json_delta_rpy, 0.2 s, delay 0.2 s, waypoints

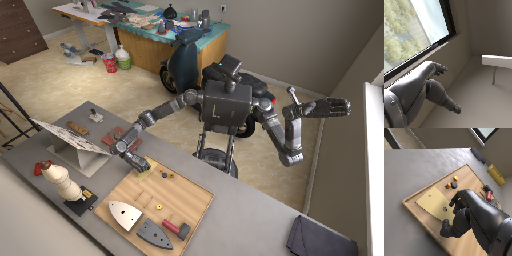R 442 -447 32, 0 0 -100, 6 100 0, 23, tips 16 20 106, 16 73 108, 6 43 74, -10 40 66, -21 39 60. L 411 309 663, 84 -32 44, 0 -81 -59, 96, tips 15 12 123, 21 -106 124, 4 -106 125, -13 -107 122, -28 -104 102. Base. Camera 986 -58 1088, -66 -11 -74, -19 98 3

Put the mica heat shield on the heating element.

{"right": {"position": {"x": 0.1, "y": 0.0, "z": -0.1}, "rotation": {"roll": -0.1, "pitch": 0.2, "yaw": -0.9}, "grip": 0.14, "thumb": {"thumb_x": 0.9, "thumb_y": 5.1, "thumb_z": -0.6}, "index": {"index_x": 0.9, "index_y": -5.9, "index_z": -1.1}, "middle": {"middle_x": 0.0, "middle_y": 0.8, "middle_z": -1.0}, "ring": {"ring_x": -0.2, "ring_y": -0.6, "ring_z": 0.1}, "little": {"little_x": 0.2, "little_y": 0.0, "little_z": -1.0}}, "left": {"position": {"x": 0.3, "y": 0.3, "z": -0.2}}, "base": {"forward": -0.1, "left": -0.2, "turn_left": 0.0}}
